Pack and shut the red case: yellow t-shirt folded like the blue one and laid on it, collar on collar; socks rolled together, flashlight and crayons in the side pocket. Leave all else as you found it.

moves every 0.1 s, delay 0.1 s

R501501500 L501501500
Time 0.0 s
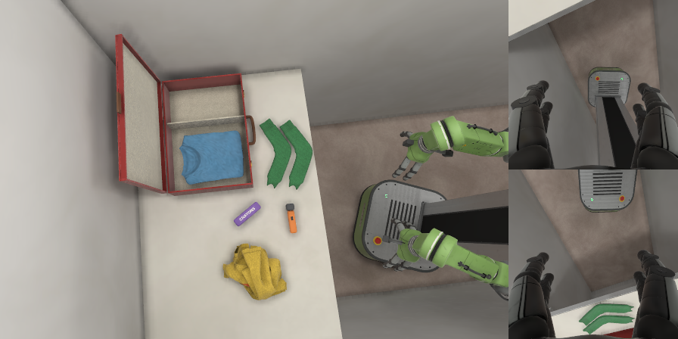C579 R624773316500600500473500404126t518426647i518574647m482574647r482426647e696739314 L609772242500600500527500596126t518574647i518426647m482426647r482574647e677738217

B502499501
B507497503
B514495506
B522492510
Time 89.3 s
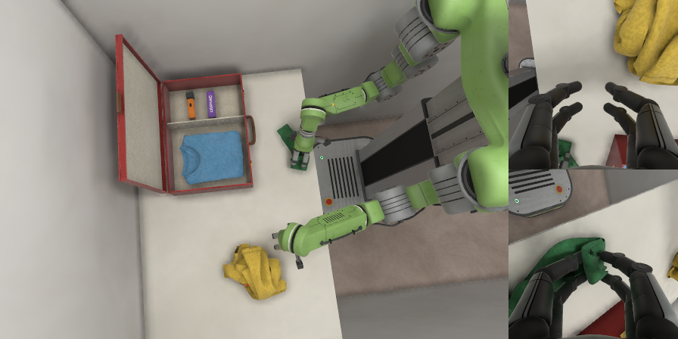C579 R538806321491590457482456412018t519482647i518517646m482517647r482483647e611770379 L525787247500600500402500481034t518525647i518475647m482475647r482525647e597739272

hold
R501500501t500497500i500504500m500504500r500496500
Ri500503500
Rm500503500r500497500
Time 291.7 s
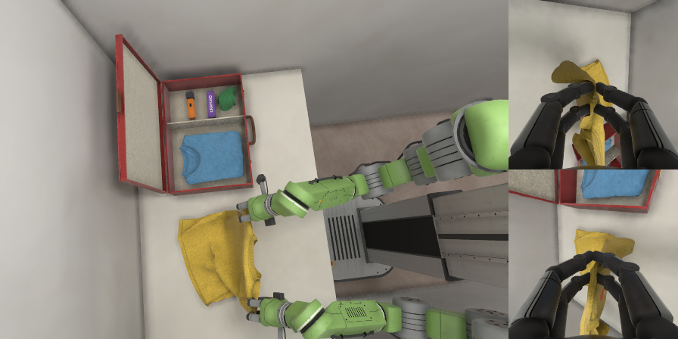C579 R488753268447585494582552524000t519495647i518505647m482505645r482493645e584741288 L495753199448585495415448505000t518509645i518493644m482492644r482506644e599731196

R510512502505491498500 L510507503497507498500
R510511502505491498500 L510507503496507497500
R510511502505491498500 L510507503496508497500
R509511502505491498500 L509507503496508497500
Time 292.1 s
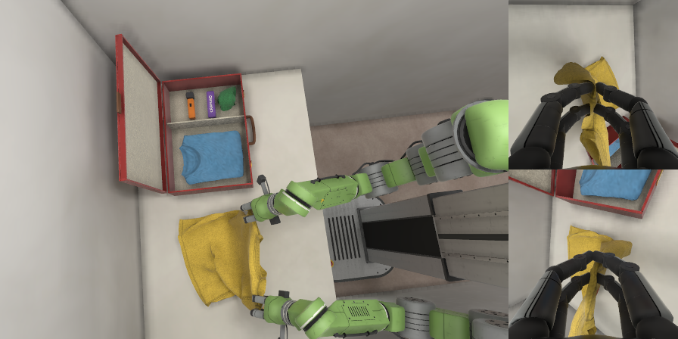C579 R492757268450587494579548537000t519495647i518505647m482505645r482493645e587742289 L499756200450587495414452517000t518509645i518493644m482492644r482506644e601731196

R509512502506491498500 L509508503497507497500
R509512502505491499500 L509508503497507497500
R509512502505491499500 L510507503496507497500
R510512502505491498500 L510507503496507497500
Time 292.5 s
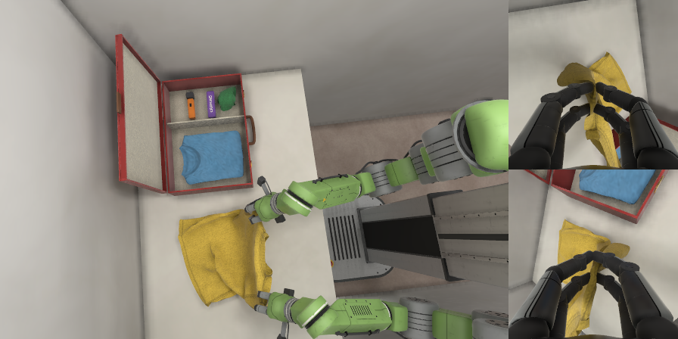C579 R495762269453588494575543551000t519495647i518505647m482505645r482493645e590742290 L503759201454588496415456528000t518509645i518493644m482492644r482506644e603731196

R510511502505491498500 L510507504497507497500
R509511502505491498500 L509507503497507497500
R509512502505491498500 L509507503496507498500
R509511501505491498500 L509507503496507498500
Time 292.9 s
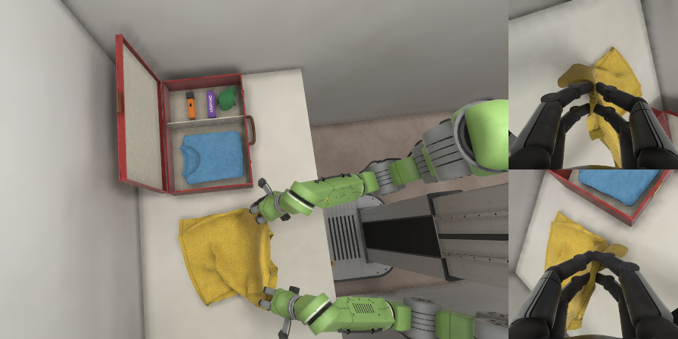C579 R499766270457590495568537563000t519495647i518505647m482505645r482493645e594743291 L506761202457590496416462539000t519509645i518493644m482492644r482506644e605731196

R506507501 L506505502498505498500
R503503500501498500500
L501501500500500500500
R501501500 L501500500
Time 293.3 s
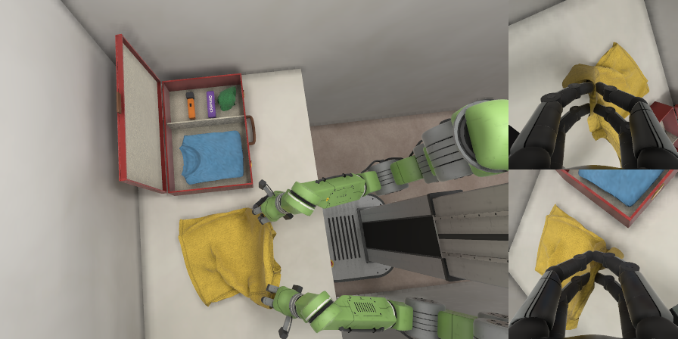C579 R500769270458591495564533569000t519495647i518505647m482505645r482493645e595743291 L508763203458591496418464545000t519509645i518493644m482492644r482506644e607731196

hold
hold
hold
hold
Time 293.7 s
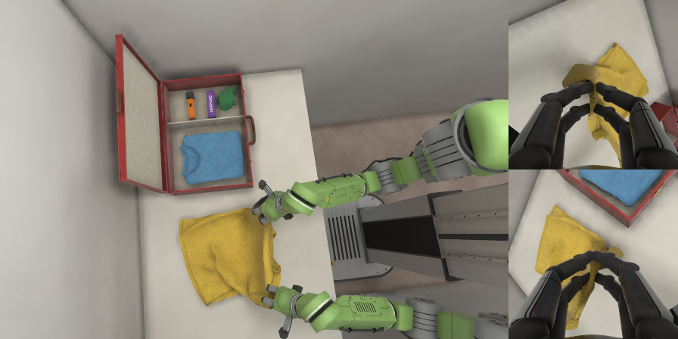C579 R500769270458591495564533569000t519495647i518505647m482505645r482493645e595743291 L508763203458591496418464544000t519509645i518493644m482492644r482506644e607731196

hold
hold
hold
hold
hold
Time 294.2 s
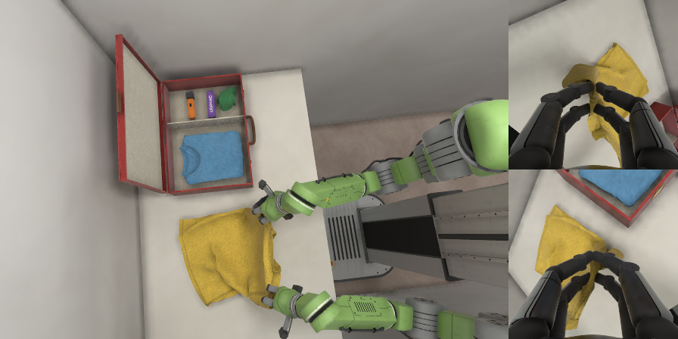C579 R500769270458591495564533569000t519495647i518505647m482505645r482493645e595743291 L508763203458591496418464544000t519509645i518493644m482492644r482506644e607731196

hold
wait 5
R506505497498504499500 L506505500501497500500
R511510494497509498500 L510509499503494499500
R514513492496511498500 L513511499503492498500
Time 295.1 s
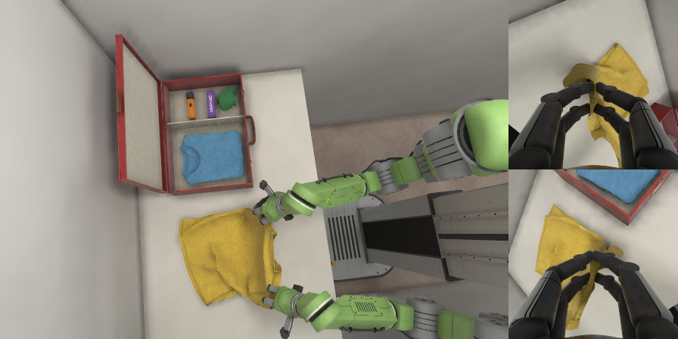C579 R502770269459591495567534566000t519495647i518505647m482505645r482493645e596743292 L509764203459591496417464542000t519509645i518493644m482492644r482506644e607731196

R514512492495511498500 L513511499503492499500
R513512493495511498500 L512511500503492499500
R513513493495511498500 L512511499504493498500
R513513492495511498500 L512511499504493498500
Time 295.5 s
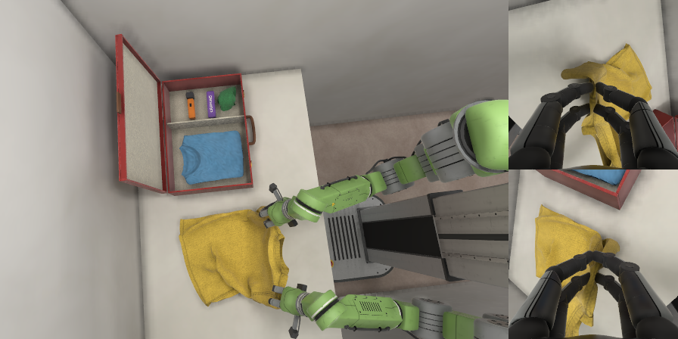C579 R507775266461592496578535552000t519495647i518505647m482505645r482493645e600744293 L514768203461592495412464530000t518509645i518493644m482492644r482506644e612733195

R514513493496510498500 L512512500504492499500
R513511495497508498500 L512513504503493499500
R512511497497506498500 L511514508502494499500
R511512498498505499500 L510515510502494499500
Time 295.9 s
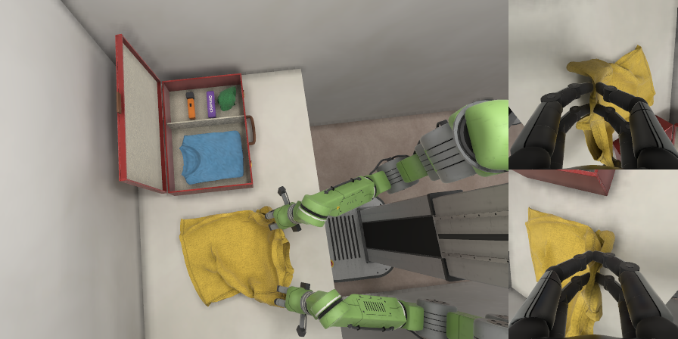C579 R512780264463593496585536539000t519495647i518505647m482505645r482493645e603744294 L519773203463593496408465519000t518509645i518493644m482492644r482506644e616734194

R511512499498505499500 L510515511502494499500
R511511499498505499500 L510515511503494499500
R511511498498505499500 L510515511503495500500
R511511498498505499500 L510515510503495500500
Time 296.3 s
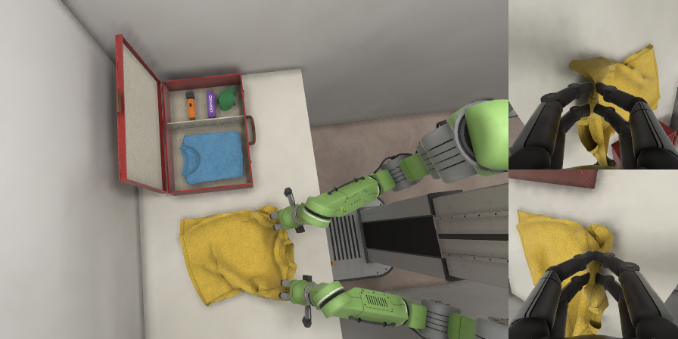C579 R517784263464593496588535531000t519495647i518505647m482505645r482493645e607745296 L523779208465594496407465510000t518509645i518493644m482492644r482506644e618735193

R512511498498505499500 L510516510502494499500
R512511499498505499500 L510516510502494499500r500474485
R510511499498504499500 L510514510502495499500
R507507499 L507509507502497500500
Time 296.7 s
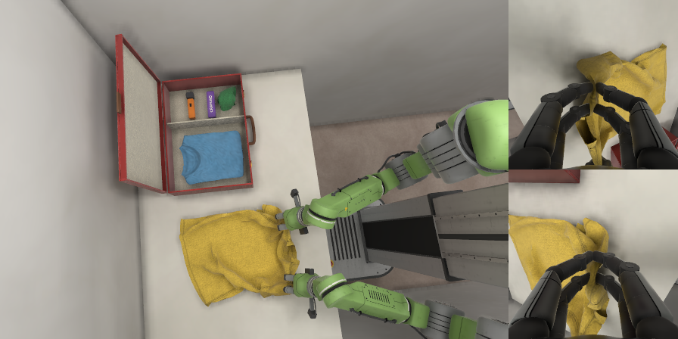C579 R521788262465594497591534524000t519495647i518505647m482505645r482493645e610745298 L527785212466594496406466501000t518509645i518493644m482492644r482506644e621736192

hold
R501501500500501500500
hold
hold
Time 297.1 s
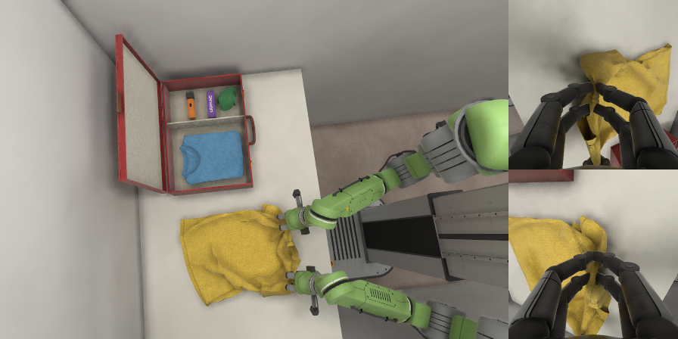C579 R522790262466594497591534522000t519495647i518505647m482505645r482493645e612745298 L528787213466594497406466499000t518509645i518493644m482492644r482506644e622737192

hold
hold
L500501500
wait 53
R506505503499501499500 L507506499500499500500
R512509507499502499500 L513511497501498499500
R515511509499503499500 L516513495501497499500
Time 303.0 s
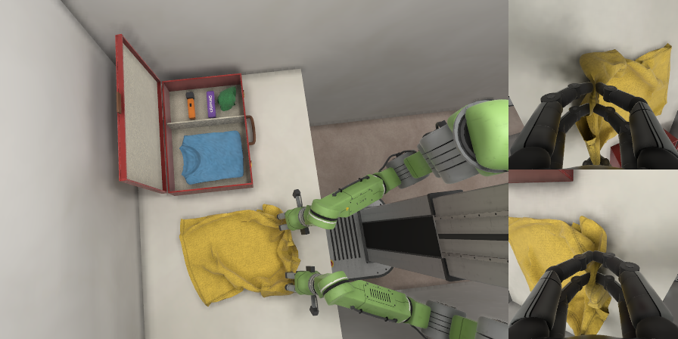C579 R523790262466594496592534522000t519495647i518505647m482505645r482493645e612745298 L528787213466594497406466499000t518509645i518493644m482492644r482506644e622737191

R515510509499503499500 L516512495
R515510509499503499500 L516513495501498499500
R515510509499504499500 L517514495501498499500
R514511509499504499500 L515513495501497499500
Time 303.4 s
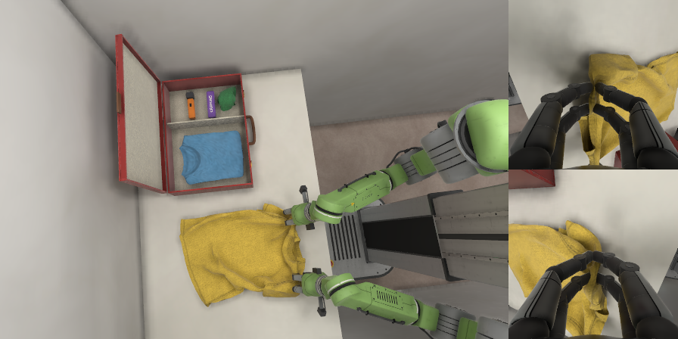C579 R529794266468595496593533517000t519495647i518505647m482505645r482493645e618744301 L535793211468595497406468495000t518509645i518493644m482492644r482506644e628737190

R514511509499503499500 L516513495
R514511508499503499500 L515512496501498499500
R513510507499503499500 L515512496501498499500
R513510507 L514511496
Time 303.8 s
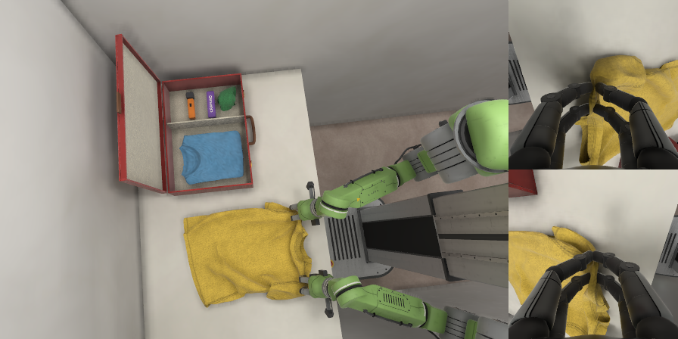C579 R535798270469595497594531512000t519495647i518505647m482505645r482493645e624743303 L541797209469595497405469492000t518509645i518493644m482492644r482506644e634736188

R513509506 L513511497500499500500
R512509505 L514511498
R512509504 L513510498
R512509504 L512509498
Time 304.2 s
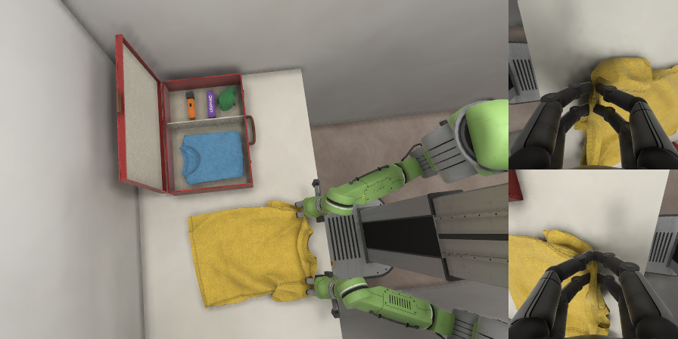C579 R540802272470595497595531510000t519495647i518505647m482505645r482493645e629741305 L547802208470595497405469490000t518509645i518493644m482492644r482506644e639735186

R512509504 L512509498
R512508504 L512509499
R512508504 L513510499
R512509504 L513510498
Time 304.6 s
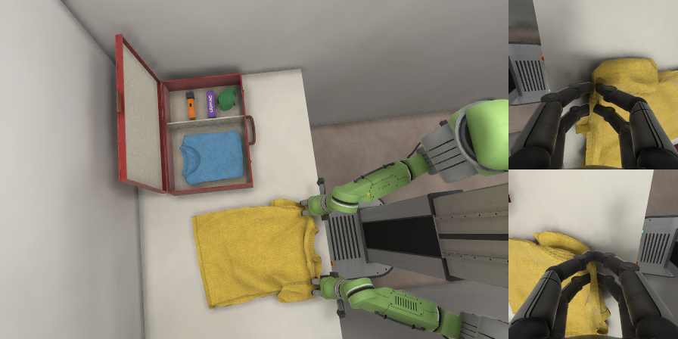C579 R545805274469595497595531510000t519495647i518505647m482505645r482493645e634739308 L552805207469595497405469490000t518509645i518493644m482492644r482506644e643734184

R511509504 L512509498
R506505502 L507506499
hold
hold
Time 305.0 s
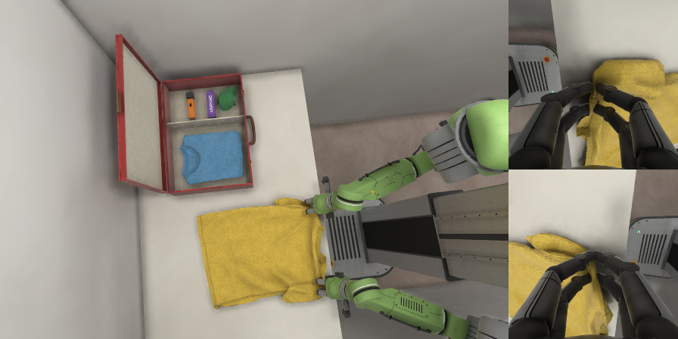C579 R549808275469595497595531510000t519495647i518505647m482505645r482493645e637738310 L556808206469595497405469490000t518509645i518493644m482492644r482506644e646733182

R500502500
L500501500
hold
hold
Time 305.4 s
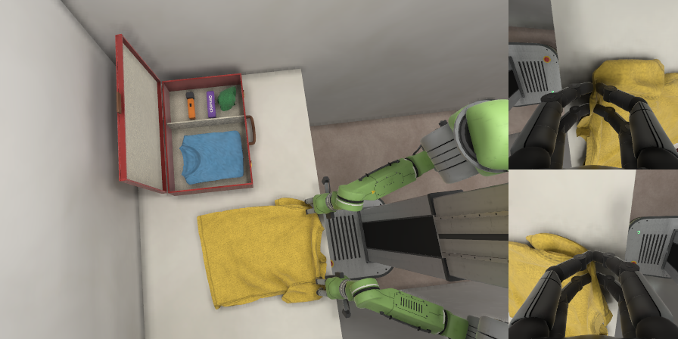C579 R549808275469595497595531511000t519495647i518505647m482505645r482493645e637738310 L556808206469595497405469490000t518509645i518493644m482492644r482506644e646733182

R499502500
hold
hold
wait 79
R502502500500500498500t499523486i500466477m500472482 L502502500500500498500t500483491i500523487m500524487r500476486
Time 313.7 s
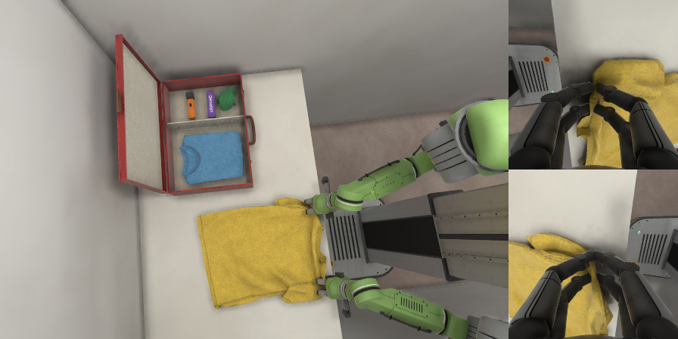C579 R549808275469595497595531510000t519495647i518505647m482505645r482493645e637738310 L556808206469595497405469490000t518509645i518493644m482492644r482506644e646733182

R504502501501500496500t499518490i500474484m500478488r500522488 L503502500501500495500t500484492i500521488m500522488r500478488
R504502501501500494500t500502497i500494495m500495497r500506497 L504503500501500494500t500489495i500515493m500516493r500485493
R504503501501500494500t500498500i500502499m500502501r500500501 L504503500501500494500t500499499i500502499m500503499r500498499
R503503501500500494500t500492500i500509499m500509501r500493501 L504503500500500494500t500508501i500490502m500492502r500510502
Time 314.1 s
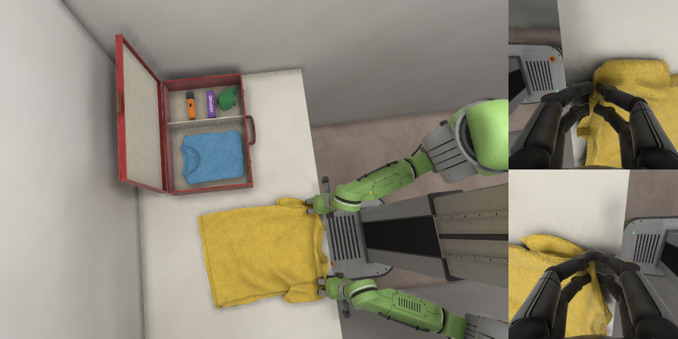C579 R550808276475597497596525511000t519494647i518505647m482506646r482492646e636738309 L558809206475597498404475490000t518509645i518493644m482492645r482507645e645734184

R504503501500500494500t500497500i500504500m500505501r500497501 L504503500500500494500t500506502i500492503m500493502r500509502
R504503501501500494500t500493500i500508500m500509500r500492500 L504503500501500494500t500512502i500485503m500486502r500515502
R504503501501500494500t500498500i500503500m500502500r500498500 L505503500501500494500t500504501i500494501m500495501r500506501
R505502501t500493500i500508500m500506500r500494500 L505502500500500496500t500506500i500493500m500493500r500507500
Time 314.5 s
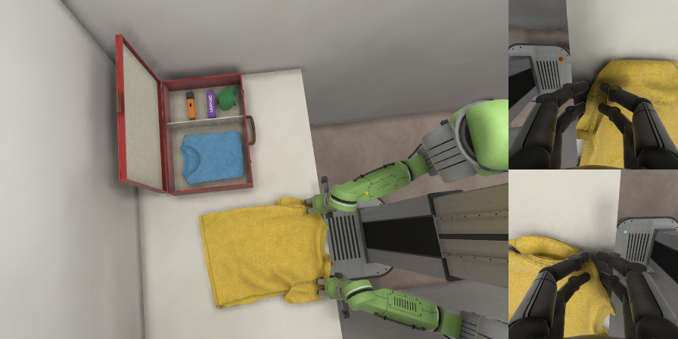C579 R552809276483599498598517511009t519487647i518512646m482514647r482486647e634739306 L560809206484599499402484490020t518518647i518482647m482482647r482518647e643734186

R506501501t500497500i500503500m500501500r500499500 L506501500t500501500i500498500m500499500r500501500
R507500501t500493500i500507500m500506500r500493500 L507500500t500504500i500496500m500496500r500504500
R508500501t500498500i500502500m500502500r500498500 L508500501t500502500i500498500m500498500r500502500
R508500500t500493500i500507500m500507500r500493500 L508500501t500504500i500496500m500496500r500504500
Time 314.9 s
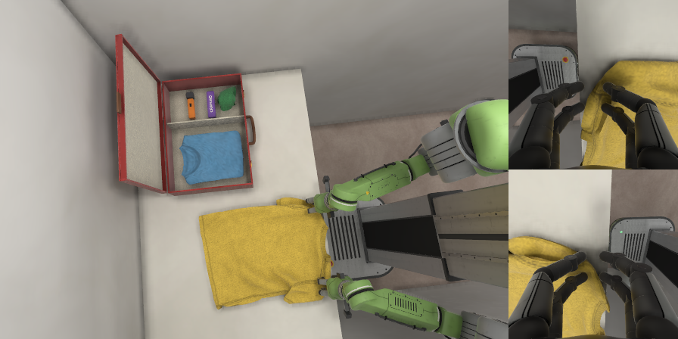C579 R555809277486599498598514511020t519481647i518518646m482518647r482482647e634739307 L563809206486599499402486490028t518522647i518478647m482478647r482522647e643734185

R507499500t500498500i500502500m500502500r500498500 L507499501t500502500i500498500m500498500r500502500
R504490500t500493500i500507500m500507500r500493500 L504490501t500503500i500497500m500496500r500504500
R502481500t500498500i500502500m500502500r500498500 L502481501m500498500r500502500e504500498
R501476499t500495500i500506500m500506500r500494500 L501476501t500503500i500497500m500496500r500504500e503502498
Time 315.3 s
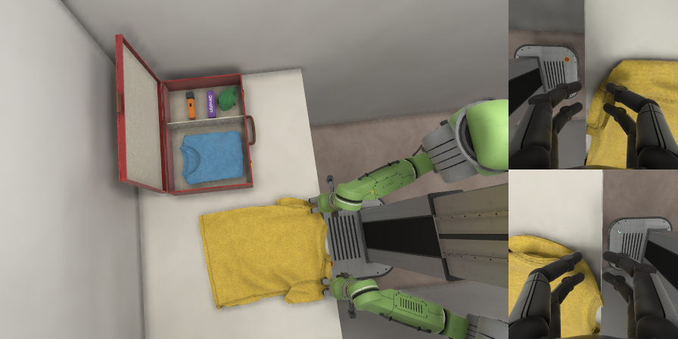C579 R557806276485599498598515511031t519476647i518523647m482523647r482477647e636738308 L565806207486599498402486490034t518525647i518475647m482475647r482525647e645733184

R500475500 L499475501e501503500
R492474506 L489473498500500500500m500498500r500502500e494503507
R483475512500500501500t500498500i500502500 L478471495500500501500t500501500i500498500
R479475516t500499500 L471469493
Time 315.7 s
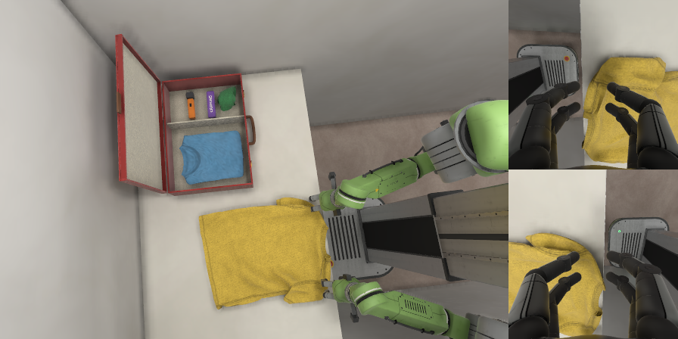C579 R556795278485599498598515511039t519472647i518528647m482528647r482472647e637737307 L562794206485599499402485490039t518528647i518473647m482472647r482528647e646734184

R478475517501500501500 L470469493499500501500
R478474517501500502500 L471469493499500502500
R479476515 L473471494
R487485510500500501500 L483482496500500501500
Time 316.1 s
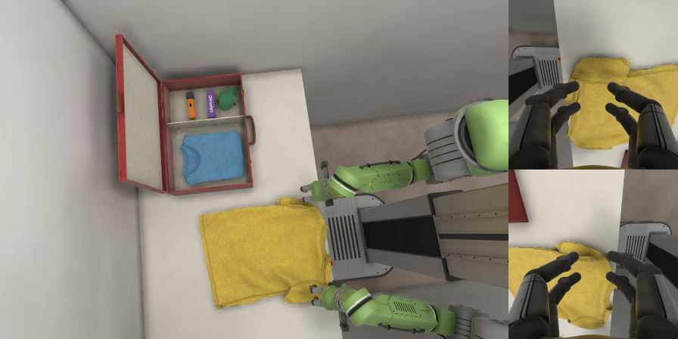C579 R546783285483598498598518511040t519472647i518528647m482528647r482472647e633738299 L550781204483598498402483490041t518528647i518471647m482472647r482528647e637735190

Re493505497 Le493498502
R500500501m500501500r500499500 L499500499t500501500m500499500r500501500
R494492505500500501500 L492491497500500501500
R486481511500500502500 L480478495500500502500
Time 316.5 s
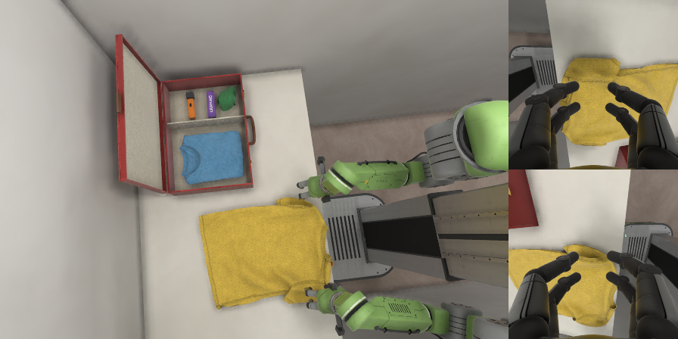C579 R544780287482598498598518511040t519472647i518528647m482528647r482472647e629740296 L547777203482598499402482490041t518529647i518471647m482472647r482528647e632734192

R480475516 L473471494499500502500
R478475516500500501500 L471470493
R484483511500500501500 L480480495500500501500
R494494505 L492492498
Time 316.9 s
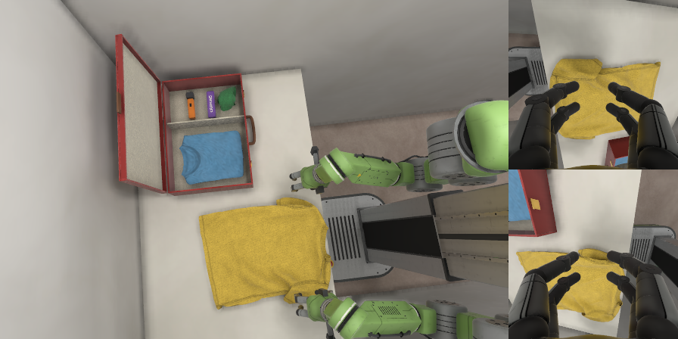C579 R536770293480598497597521511040t519472647i518528647m482529647r482471647e620740293 L536765200480598498403480490042t518529647i518471647m482471647r482529647e622733194

hold
hold
hold
hold
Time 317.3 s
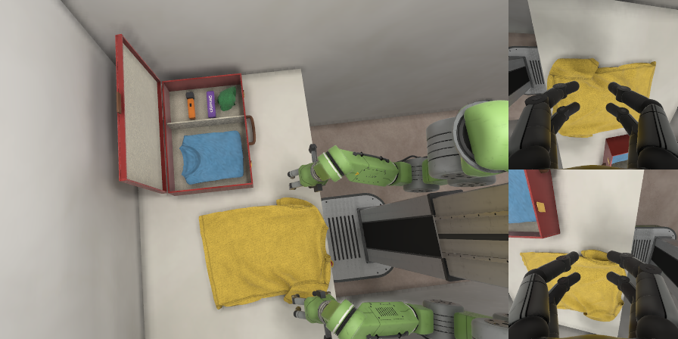C579 R535769294479598498597521511040t519472647i518528647m482529647r482471647e618740292 L535764200479598498403479490042t518529647i518471647m482471647r482529647e619732194

hold
L499502500
R500501500
hold
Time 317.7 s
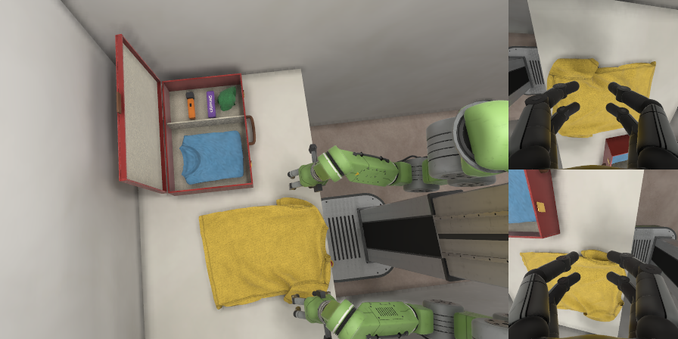C579 R535769294479598498597521511040t519472647i518528647m482529647r482471647e618740292 L535765200479598498403479490042t518529647i518471647m482471647r482529647e619732194

hold
R499506498499508499500t500501500i500499500m500498500r500502500 L500500501501493499500
R497511497498515497500t500505499i500494499m500494499r500506499 L499499503502487498500
R496513496497518496500t500503500i500498500m500498500r500503500 L498499504502485498500
R496513496496518496500t500505499i500494499m500494499r500507499 L497500503502485498500t500499500r500499500
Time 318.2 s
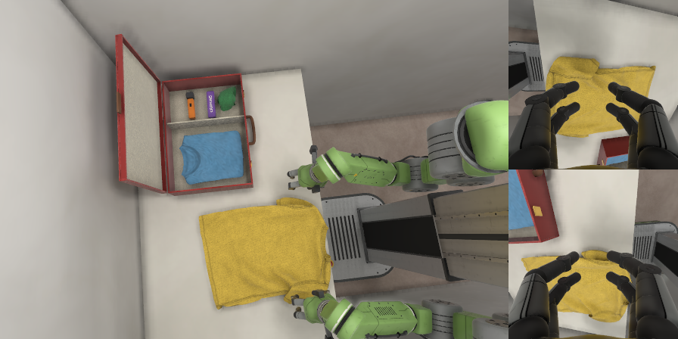C579 R534771293481598498598519500038t519473647i518527646m482527647r482473647e617741293 L535764200481598498404481481042t518529647i518471647m482471647r482529647e618732194

R496513497496518496500t500511497i500484495m500484495r500516495 L498500503502485498500
R496513497497518496500t500503500i500497500m500496500r500503500 L498499503503485498500
R497513496497518496500t500504499i500495499m500494499r500506499 L499499503503485498500
R497513496497518496500t500498502i500504503m500504503r500496503 L499499503503485498500i500501500m500501500
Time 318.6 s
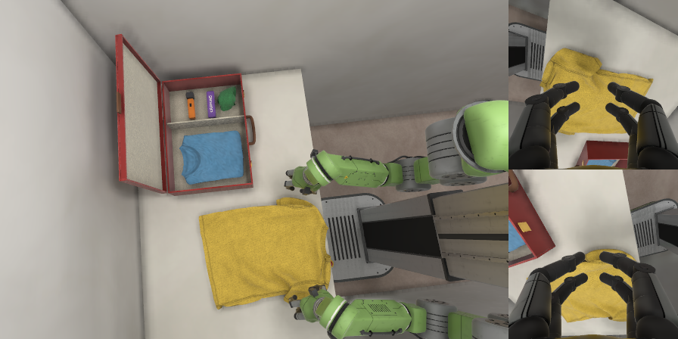C579 R532776292487599498596512474017t518482645i518516644m482516644r482484644e613742293 L534764202484599497410485460041t518528647i518471647m482471647r482528647e614732195

R496513497496519496500t500502500i500497500m500497500r500503500 L499499503502485498500
R496513497496519496500t500509498i500487496m500487496r500513496 L498500503502485498500
R497513497497518496500t500499500i500501500m500501500r500499500 L498499503503484498500
R497512497497518496500t500505499i500494498m500493498r500507498 L498499504503485498500t500499500e494492501
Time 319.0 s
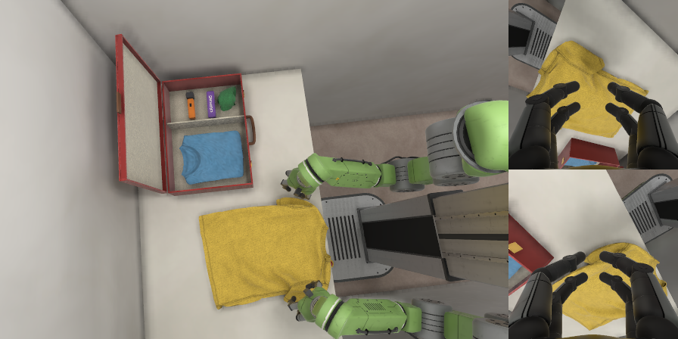C579 R531781290492600496585505448015t519484645i518515645m482514645r482486645e609744293 L533763203488599498421489440040t518528647i518472647m482472647r482528647e611732195

R497512496497518496500t500498502i500505503m500505503r500495503 L499499503502485498500e495489501
R497513497497518496500t500502500i500497500m500497500r500503500 L499500503502485498500
R497513497496518497500t500508497i500488496m500488496r500512496 L499500503503485498500e495492501
R496512497496518497500t500503501i500499501m500499501r500501501 L499499503503485498500i500501500m500501500r500499500
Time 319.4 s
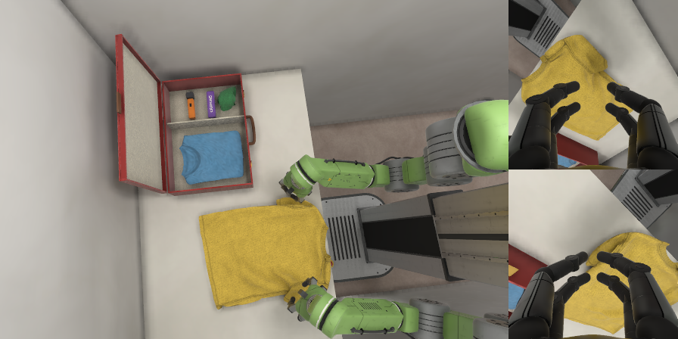C579 R529786289497600493569497428012t519485646i518514645m482513645r482487645e606745293 L532762204491600499436493424039t518527647i518472647m482472647r482528647e608729195

R497513496497518496500t500502500i500498500m500498500r500503500 L499499503502485498500e496490500
R497513497497518496500t500506498i500493497m500491496r500509496 L498499503502485499500
R497513497497518496500t500501501i500501502m500501502r500499502 L499499503503485499500e496492500
R497512497496518496500t500503499i500497499m500496499r500504499 L499499503503485498500t500499500r500499500
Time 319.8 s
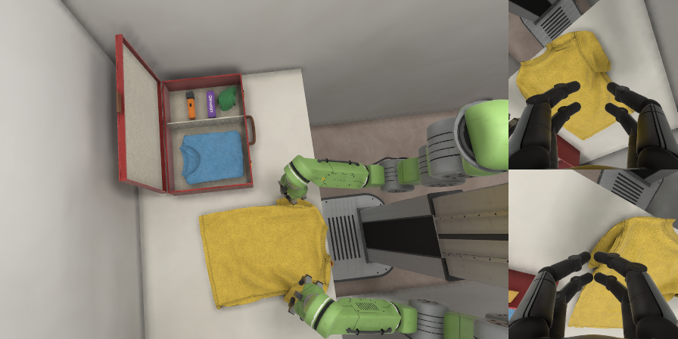C579 R528791287500599489548490413001t519491645i518507644m482507644r482493644e603746293 L531761206494600501454498411039t518527647i518473647m482473647r482527647e606726196

R496512497496518497500t500497502i500505503m500503502r500497502 L499499503503485498500e496490500
R497513497497517497500t500502501i500499502m500498501r500503501 L498499503503485498500
R498515497498511498500 L499499503502485498500
R498517497t500504501i500497501m500497501 L499499503502485498500i500501500m500501500e496495500
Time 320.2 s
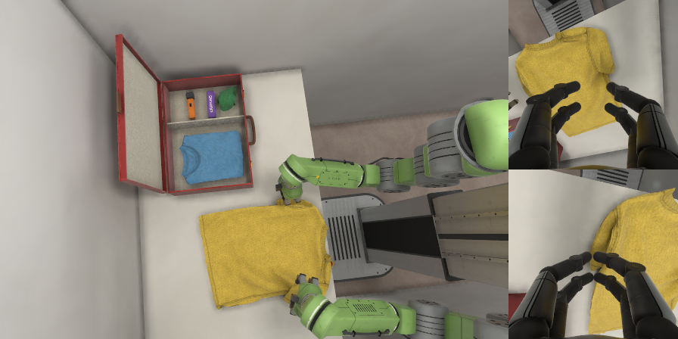C579 R526796286502599483523483404002t519491646i518509646m482508646r482492646e601747293 L530761207497600504475503403038t518526647i518473647m482473647r482527647e605724196

R499518497t500501500i500498499m500498499r500502499 L499499503503485498500
R499517497t500509496i500486494m500486494r500514494 L499499502503484498500e497494500
R499518497t500517491i500475486m500475486r500526486 L499499502502484499500
R499517497t500518490i500473484m500473484r500527484 L499500503502486499500
